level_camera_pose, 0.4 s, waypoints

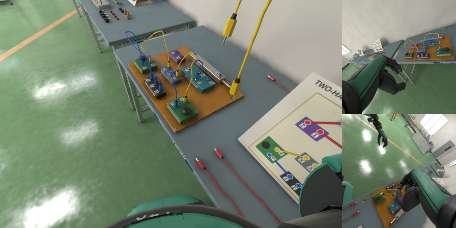R 123 -35 267, -4 100 1, -91 -4 41, 0, tips 17 39 107, 19 52 107, 7 45 63, -10 43 56, -22 42 51. L -387 182 241, 25 95 18, -34 26 -91, 31, tips 15 -24 124, 23 -70 125, 6 -70 125, -10 -40 66, -21 -39 60. Base. Head -11 49. Camera 1316, 2 81 59, 100 -2 0
R531491317496600501409496541000t500500500i500500500m500500500r500500500l500500500 L403545310525595518466526409031t500500500i500500500m500500500r500500500l500500500 B500500500 E500500

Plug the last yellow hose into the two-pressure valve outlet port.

R531491317496600500409496541000t501507496i501495497r499499500l501499500 L404545310526595518467526409032t500501500r500500499l499500499
